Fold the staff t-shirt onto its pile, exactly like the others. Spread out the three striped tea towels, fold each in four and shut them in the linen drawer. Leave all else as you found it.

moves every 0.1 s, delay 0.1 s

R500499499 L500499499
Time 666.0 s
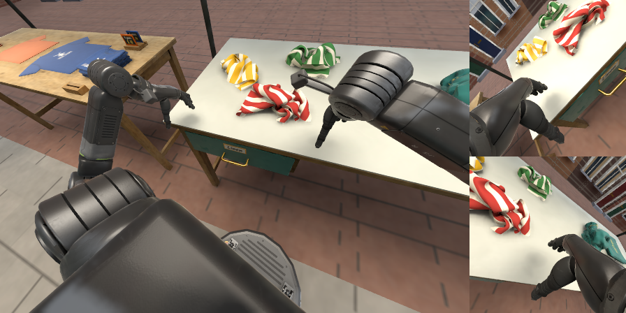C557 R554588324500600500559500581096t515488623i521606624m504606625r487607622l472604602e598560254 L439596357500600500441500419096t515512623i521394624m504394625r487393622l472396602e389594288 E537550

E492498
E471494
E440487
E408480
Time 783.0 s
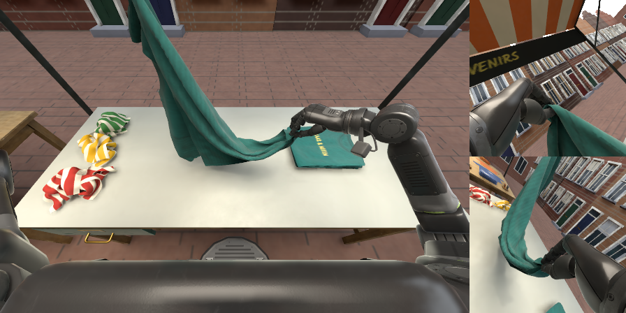C554 R545591339468591527430458558000t514540625i521552626m504554627r487547622l473549609e617598261 L451504356553552567468586460000t516463625i522449626m503450625r488453622l472451609e379562286 E500554

L507487499
R498500499 L502494498501500499500
hold
hold
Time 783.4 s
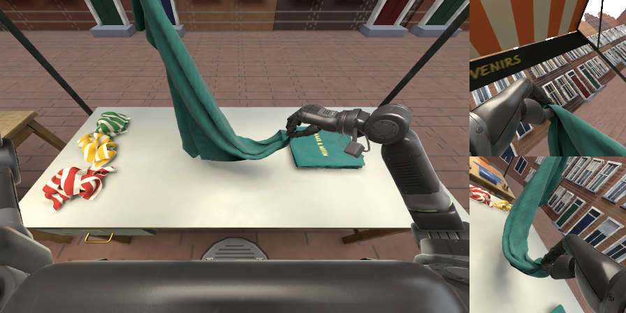C554 R543591339468591527430458558000t514540625i521552626m504554627r487547622l473549609e616599261 L453501357553550568469587461000t516463625i522449626m503450625r488453622l472451609e380560288 E500554

hold
hold
hold
hold
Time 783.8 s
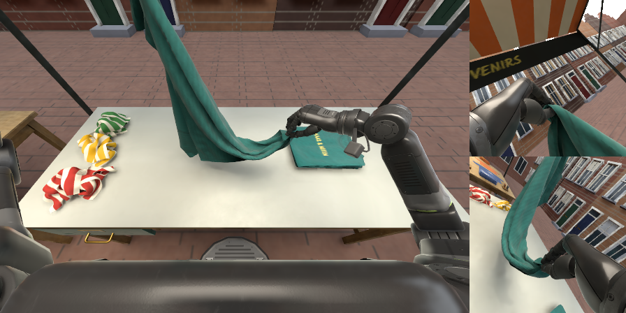C554 R544591339468591527430458558000t514540625i521552626m504554627r487547622l473549609e616599261 L453501356553550568469587461000t516463625i522449626m503450625r488453622l472451609e380560288 E500554

hold
Rl500501500
Rt503523489i499489495m500496496r499507501l498506501
Rt501498498i500509501m500512499r499516501l497517502
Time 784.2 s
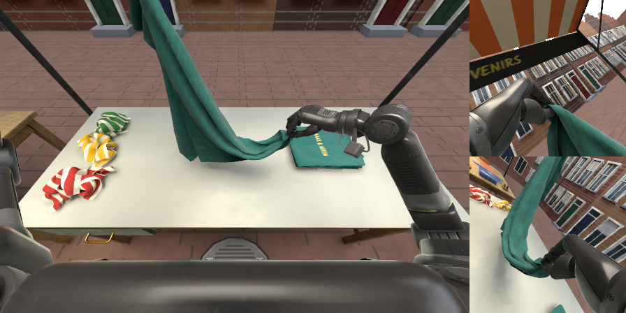C554 R544591339468591527430458558000t514540625i521552626m504554627r487549622l472550610e616599261 L453501356553550568469587461000t516463625i522449626m503450625r488453622l472451609e380560288 E500554

Rt501478500i500523500m500523499r500529500l499528500
Rt501472500i500525499m500522499r500522500
Rm500515499r501512499
Rt500490499i500509499m500506500r501507499l502507499
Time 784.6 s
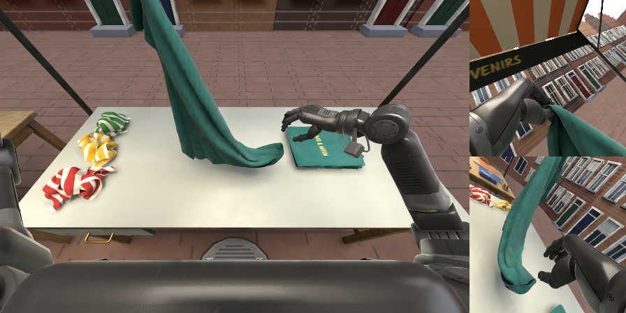C554 R544591339468591527430458558042t515519625i521575626m504576625r487575623l471576610e616599261 L453501356553550568469587461000t516463625i522449626m503450625r488453622l472451609e380560288 E500554

Rt500498500i500503500
hold
Rt500501500
L500499498
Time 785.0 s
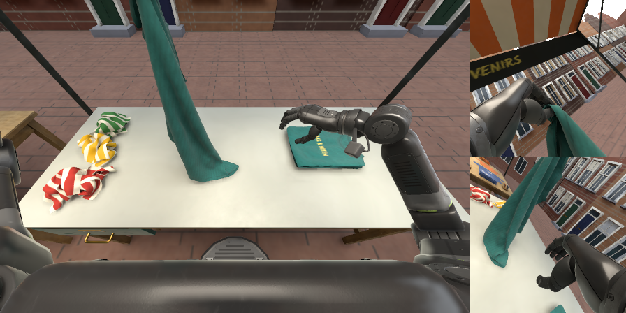C554 R544591339468591527430458558051t515514624i521580626m504580625r488580622l473581609e616599261 L453501356553550568469587461000t516462625i522449626m503450625r488453622l472451609e380560288 E500554

hold
hold
hold
hold
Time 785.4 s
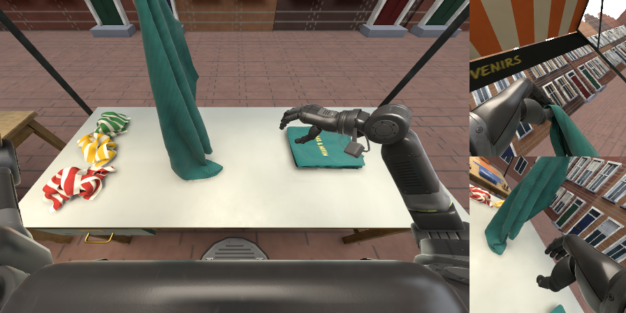C554 R544591339468591527430458558051t515514624i521580626m504580625r488580622l473581609e616599261 L453501356553550568469587461000t516463625i522449626m503450625r488453622l472451609e380560288 E500554

hold
R500499498
hold
hold
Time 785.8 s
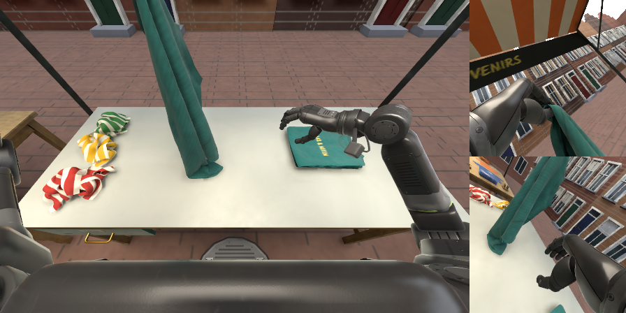C554 R544591339468591527430458558051t515514624i521580626m504580625r488580622l473581609e616599261 L453501356553550568469587461000t516463625i522449626m503450625r488453622l472451609e380560288 E500554

hold
R504496497502500503500 L505489499501499499500
R509493494504500505500 L512478499503499498500
R515491491506499507500 L519467498504499497500
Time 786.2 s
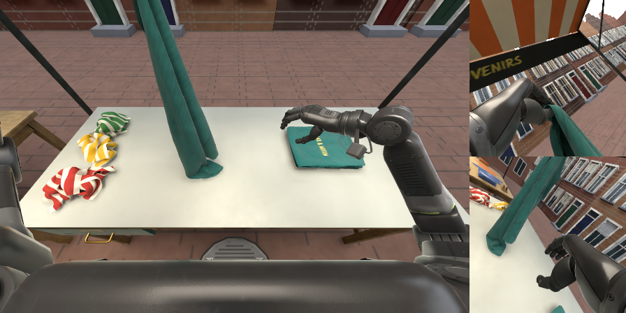C554 R545590339466589529432455557051t515514624i521580626m504580625r488580622l473581609e617599260 L454499356553549569470587461000t516462625i522449626m503450625r488453622l472451609e381560289 E500554

R518490490507499508500 L523462497504498497500
R520489490507499509500 L524458497505498497500
R519489490507499509500 L524458498505498496500
R518489490507498509500 L523459498505498496500
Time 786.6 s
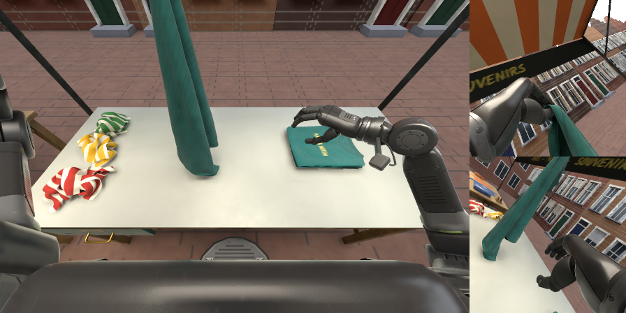C554 R551586335455582537437442552051t515514624i521580626m504580625r488580622l473581609e618601249 L463483356554542573474591466000t516462625i522449626m503450625r488453622l472451609e389552298 E500554

R517489490507498509500 L522461498505498496500
R514491492506499507500 L517467498504498497500
R510494494504500505500 L512476499503499498500
R505496496502500503500 L506487499
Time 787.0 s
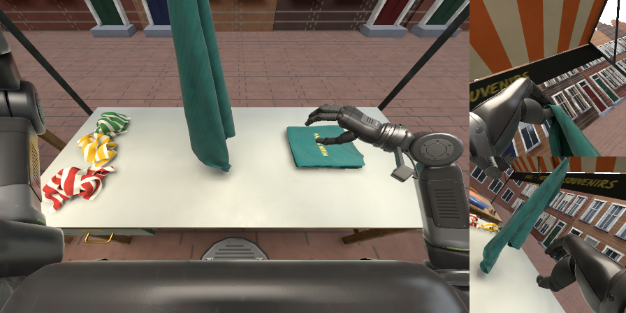C554 R558581332445571544444430544051t515514624i521580626m504580625r488580622l473581609e613607240 L472467356554535577480594471000t516462625i522449626m503450625r488453622l472451609e400540306 E500554

L501495499501500499500
hold
hold
hold
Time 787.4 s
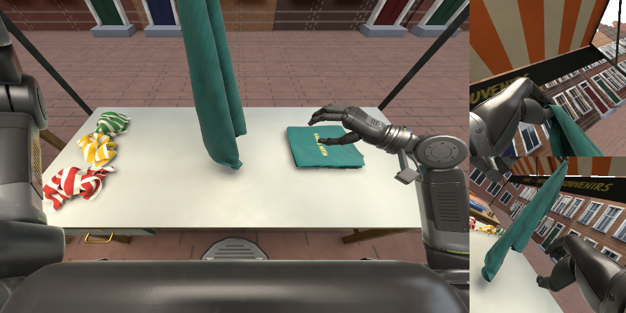C554 R559581332444570544445429544051t515514624i521580626m504580625r488580622l473581609e613608240 L473466356554534577480594472000t516462625i522449626m503450625r488453622l472451609e401539306 E500554

hold
hold
L498499499
hold
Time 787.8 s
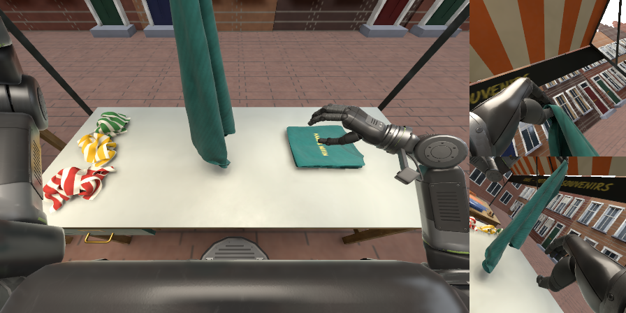C554 R559581332444570544445429544051t515514624i521580626m504580625r488580622l473581609e613608240 L473466356554534577480594472000t516462625i522449626m503450625r488453622l472451609e401539306 E500554

hold
hold
hold
hold
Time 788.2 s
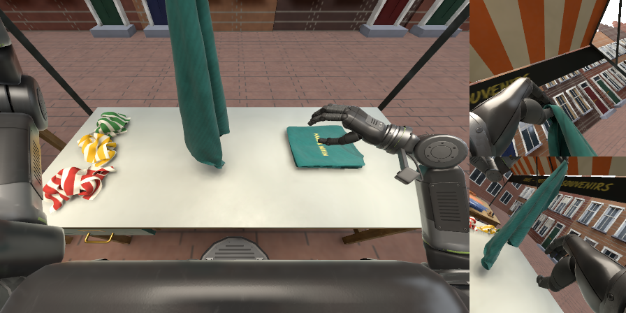C554 R559581332444570544445429544051t515514624i521580626m504580625r488580622l473581609e613608240 L473466356554534577480594472000t516462625i522449626m503450625r488453622l472451609e401539306 E500554

hold
hold
hold
hold
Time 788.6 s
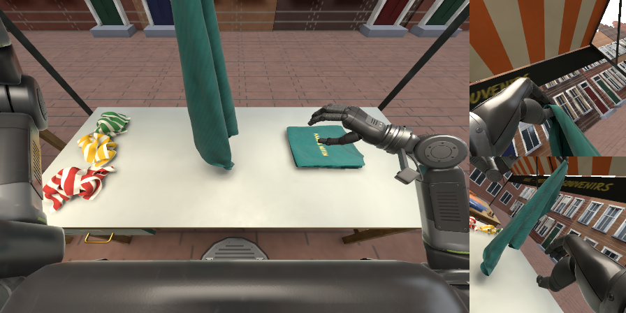C554 R559581332444570544445429544051t515514624i521580626m504580625r488580622l473581609e613608240 L473466356554534577480594472000t516462625i522449626m503450625r488453622l472451609e401539306 E500554

hold
hold
hold
hold
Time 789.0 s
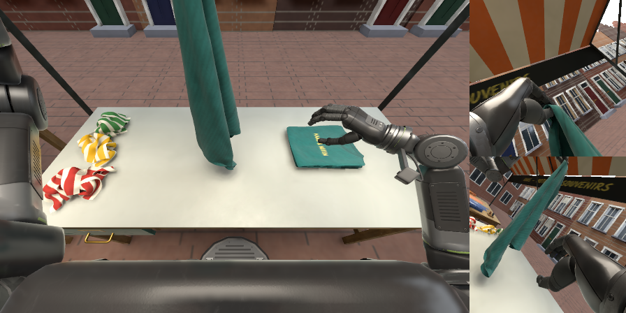C554 R559581332444570544445429544051t515514624i521580626m504580625r488580622l473581609e613608240 L473466356554534577480594472000t516462625i522449626m503450625r488453622l472451609e401539306 E500554

hold
hold
hold
hold
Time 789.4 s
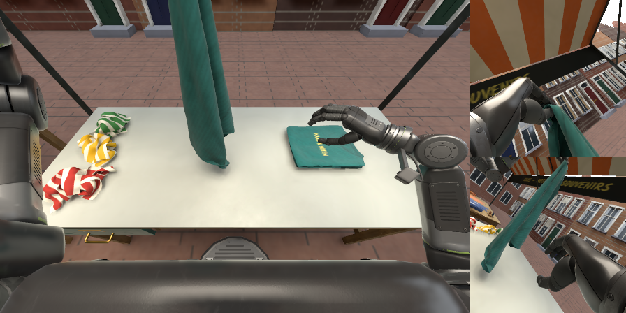C554 R559581332444570544445429544051t515514624i521580626m504580625r488580622l473581609e613608240 L473466356554534577480594472000t516462625i522449626m503450625r488453622l472451609e401539306 E500554

hold
hold
hold
hold
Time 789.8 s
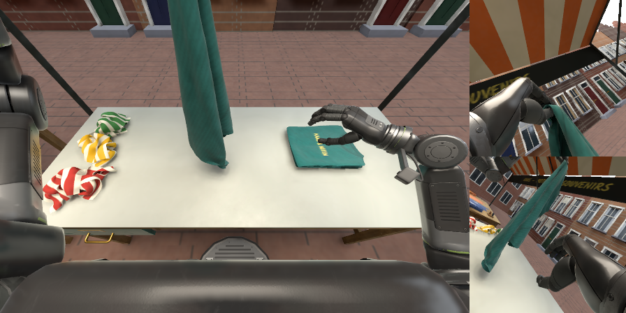C554 R559581332444570544445429544051t515514624i521580626m504580625r488580622l473581609e613608240 L473466356554534577480594472000t516462625i522449626m503450625r488453622l472451609e401539306 E500554

hold
hold
hold
hold
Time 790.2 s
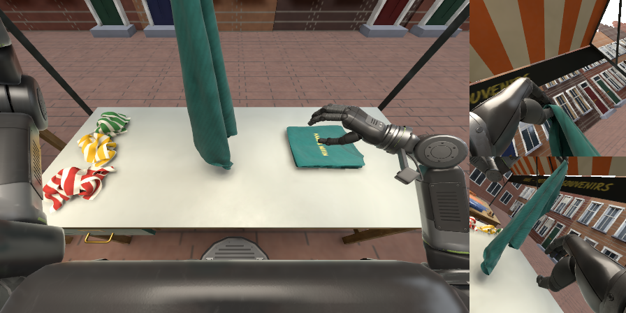C554 R559581332444570544445429544051t515514624i521580626m504580625r488580622l473581609e613608240 L473466356554534577480594472000t516462625i522449626m503450625r488453622l472451609e401539306 E500554

hold
hold
hold
hold
